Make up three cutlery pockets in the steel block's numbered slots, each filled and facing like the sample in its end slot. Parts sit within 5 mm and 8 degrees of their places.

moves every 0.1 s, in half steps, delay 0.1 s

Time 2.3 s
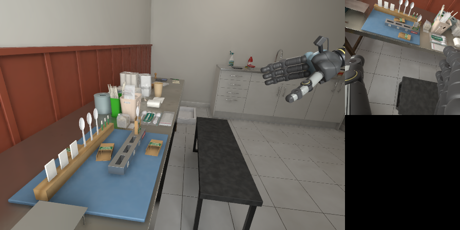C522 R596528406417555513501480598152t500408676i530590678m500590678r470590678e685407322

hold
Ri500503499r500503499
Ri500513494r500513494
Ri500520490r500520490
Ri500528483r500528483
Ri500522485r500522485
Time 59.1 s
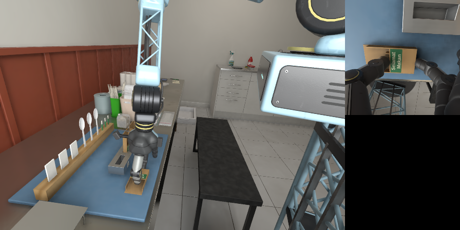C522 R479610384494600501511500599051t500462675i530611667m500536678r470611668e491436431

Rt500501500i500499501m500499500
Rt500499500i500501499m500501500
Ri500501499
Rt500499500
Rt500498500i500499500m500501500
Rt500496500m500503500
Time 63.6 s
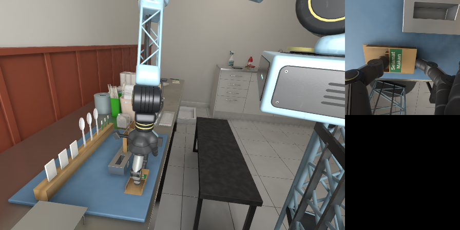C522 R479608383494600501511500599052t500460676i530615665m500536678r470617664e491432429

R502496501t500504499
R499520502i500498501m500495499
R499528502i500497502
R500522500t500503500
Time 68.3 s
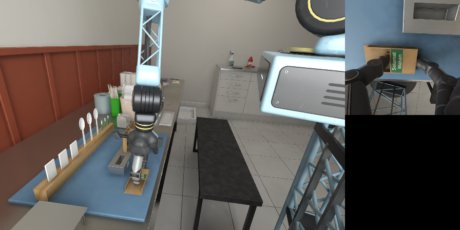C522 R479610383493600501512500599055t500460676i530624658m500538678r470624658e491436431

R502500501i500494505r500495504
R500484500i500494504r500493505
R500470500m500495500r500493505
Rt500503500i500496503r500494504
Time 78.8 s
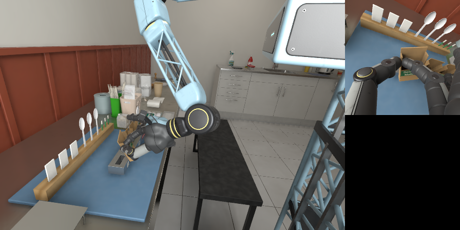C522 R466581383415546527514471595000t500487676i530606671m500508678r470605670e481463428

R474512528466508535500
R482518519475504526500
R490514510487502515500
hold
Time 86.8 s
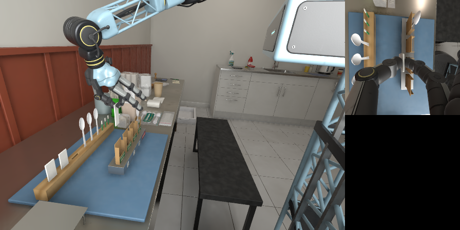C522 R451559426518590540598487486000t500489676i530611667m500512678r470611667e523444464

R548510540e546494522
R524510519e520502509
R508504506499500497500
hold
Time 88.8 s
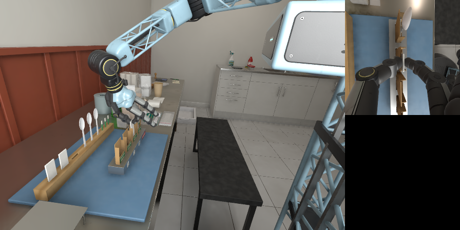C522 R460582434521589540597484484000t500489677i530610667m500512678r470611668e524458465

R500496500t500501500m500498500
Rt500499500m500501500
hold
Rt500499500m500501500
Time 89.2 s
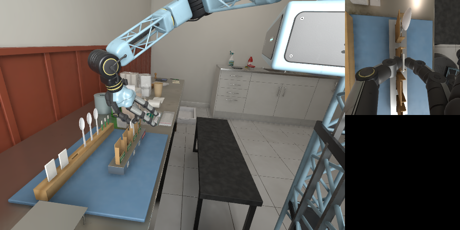C522 R460581434521589540597484483003t500488677i530610667m500513679r470611668e524458465

Rt500499500m500501500
Rt500496500m500503500
R498496499t500492499i500505497m500506499r500504497
R493482493t500491499i500509494m500507499r500509493
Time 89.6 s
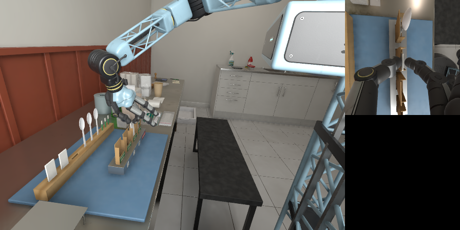C522 R459581434521589540597484483008t500484677i530611667m500516679r470611667e524458465

R485468483i500511492m500504499r500511492
R464470461i500508493r500509493
R444482440499500502500t500499500i500506495r500505495e447510471
R425496419501498503500r500502498
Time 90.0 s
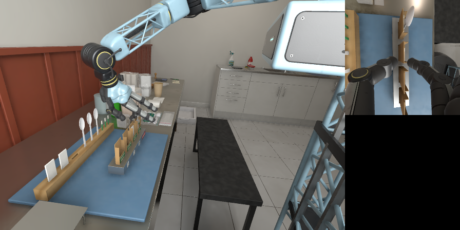C522 R453576426521590539597484484019t500478676i530622659m500520678r470622660e517456461

R417502409501498506500r500504496
R413510401501496506500r500505496e410528436
R411510403501496506500e415530432
R413512404e417534426
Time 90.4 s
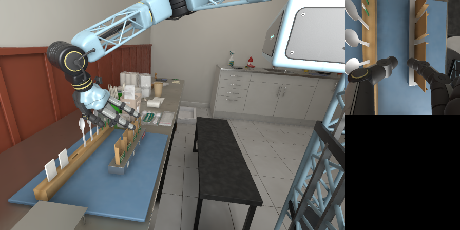C522 R435578406518590540598487485019t500478676i530624657m500520678r470624658e500462448

R414512407501498506500r500501499e419530420
R415524405501498506500e426532420
R419526410500496507500e433532420
R436530427e447534429
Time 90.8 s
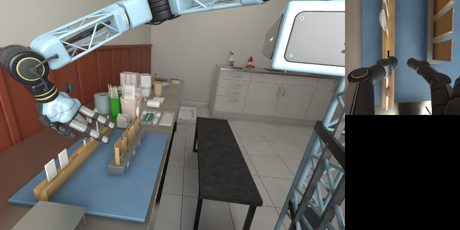C522 R418582387515590541599490486019t500478676i530624657m500520678r470625657e484469431

R456532451
R480542476
R492542494
R501528503
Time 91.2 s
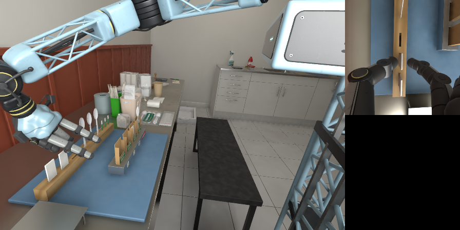C522 R412589380514590541599491487019t500478676i530624657m500520678r470625657e478475422

hold
hold
hold
Rt500502500m500499500
R500498500t500505500m500496501
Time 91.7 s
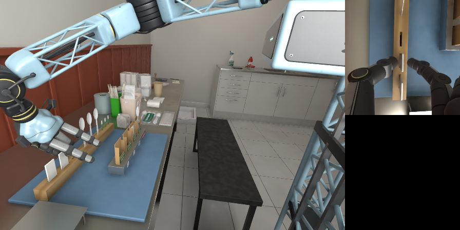C522 R412590380513590541599491487018t500478676i530624657m500520678r470625657e479475422

Rt500505500m500496500
Rt500505500m500495500
Rt500505500m500495500
Rt500505500m500495500
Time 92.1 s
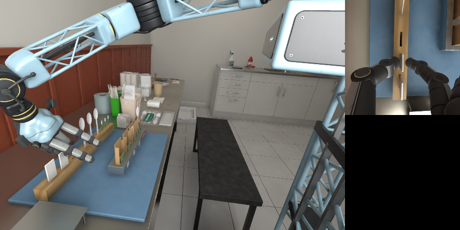C522 R412590380513590541599491487007t500484676i530624657m500515678r470625657e479475422

Rt500505500m500495500
Rt500505500m500495500
Rt500501499m500498499
R500498500t500502498i500497503m500495497r500497503
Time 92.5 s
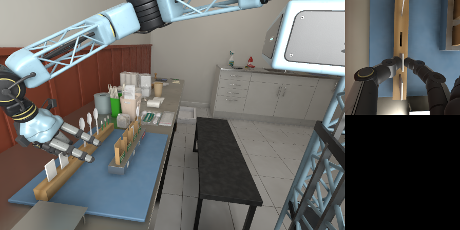C522 R412590380513590541599491487001t500487676i530624657m500512679r470625657e479475422

R500480500i500495505r500495505
R502458501t500504499i500494505m500494498r500494505
R503444502m500495499r500495504
R508444506e509470518
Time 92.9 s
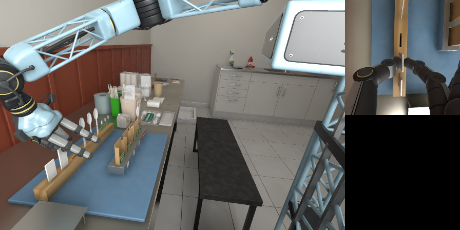C522 R412583380513590541599492487000t500487676i530616664m500511678r470616664e479470424

R525448520i500501499r500501499e522470535
R545454533499502497500
R565452550
R579454559501502496500
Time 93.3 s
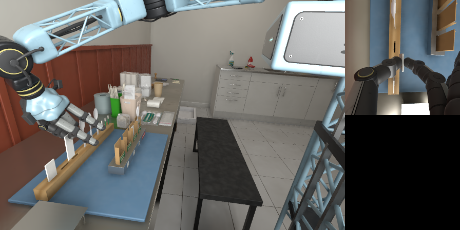C522 R420573387513590541599491487000t500488676i530614666m500511678r470614666e486463434

R587456564500502493500
R590458564e572464571
R590460567499500494500e579466569
R590466567499500494500e580466564
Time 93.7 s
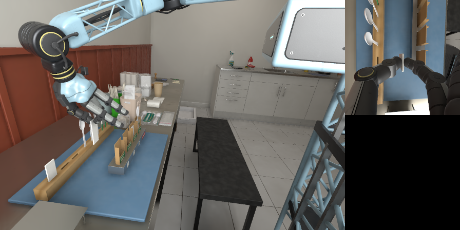C522 R438564400516590540598489487000t500488676i530613666m500511678r470614666e500454449

R590474564500502493500
R581476558
R565492547
R543502532499500497500e541496526
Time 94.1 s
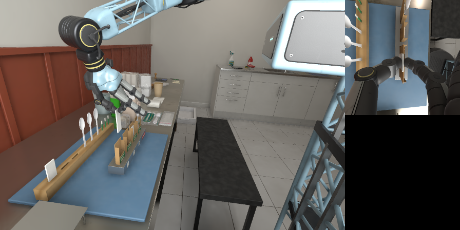C522 R455560412518590540598486486000t500488676i530613666m500511678r470613666e515447459

R520506516e518504510
Re505504503
hold
hold
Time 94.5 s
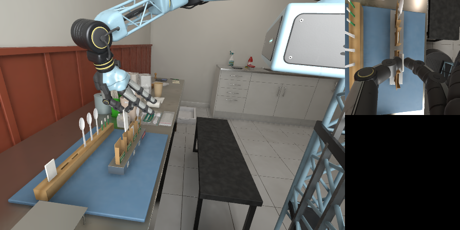C522 R457560414519590540598485486000t500488676i530613666m500511678r470614666e518448461

R500514500501504498500
R498526499502506497500
R497538498
R498540496
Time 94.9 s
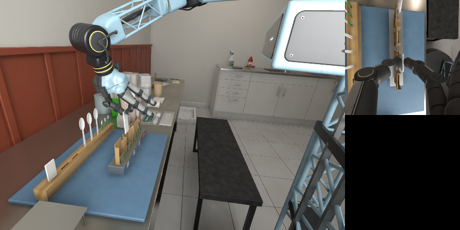C522 R457565414522589540597484484000t500488676i530613666m500511678r470613666e515451460

R501542496
R501542496
R501544496
R501544498
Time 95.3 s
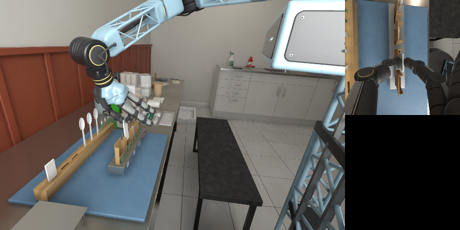C522 R457574413522589540597484484000t500488676i530613666m500511678r470613666e513456458

R502542501
R502538501e502528501
R503524499e505522503
R503510499
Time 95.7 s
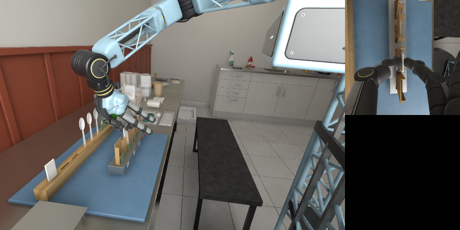C522 R457581414522589540597484484000t500488676i530613666m500511678r470614666e512461458

hold
hold
R500498500t500503499i500502498m500496498r500502498
R502496501t500501500i500501499m500499500r500501499
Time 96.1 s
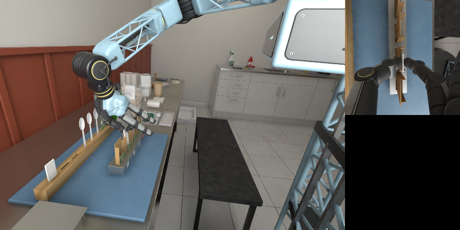C522 R458582413521589540597484484000t500488676i530613667m500511678r470613667e512462458

Rt500499500i500501500m500501500r500501500
hold
Rt500499500m500501500
Rt500499500i500501500m500501500r500501500
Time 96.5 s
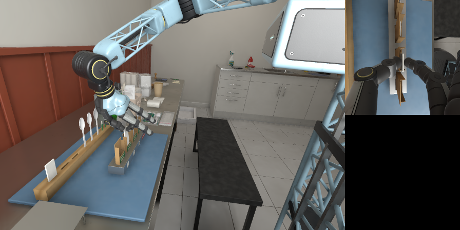C522 R458581414521589540597484484003t500486676i530613667m500513679r470613666e512461458

Rt500497500i500501500m500503500r500501500
R498496499t500493500i500504497m500506500r500504497
R493482493t500492499i500507494m500506499r500507494
R484468484i500509493r500509493
